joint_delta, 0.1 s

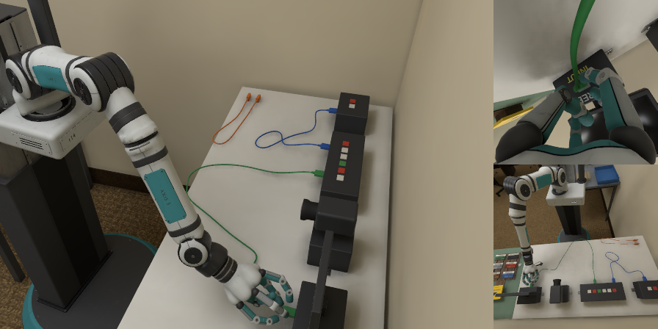R joints 21 66 84 -46 -27 27, 800 -190 48, 79 5 -61, 61 5 79, 48, tips 0 28 100, 21 -7 146, 20 28 147, -20 28 147, -21 -7 146. Torso joints 757. Base. Camera 950 -763 1012, -28 70 -66, 93 37 0

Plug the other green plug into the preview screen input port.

R507499488421499561500t500500500i500500501m500500500r500499499l500500500 B500500500
